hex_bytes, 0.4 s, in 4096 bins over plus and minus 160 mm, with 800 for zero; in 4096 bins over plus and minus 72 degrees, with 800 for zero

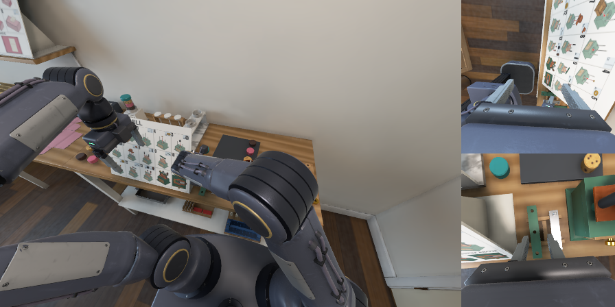R -109 579 348, 10 93 35, 97 -1 -26, 38. L -321 376 312, 0 100 -1, 25 1 97, 100. Base. Camera 657, 0 76 65, 100 0 0

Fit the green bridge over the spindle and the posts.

7A77AE89A81780E7E5A82800800800800800800169800800800
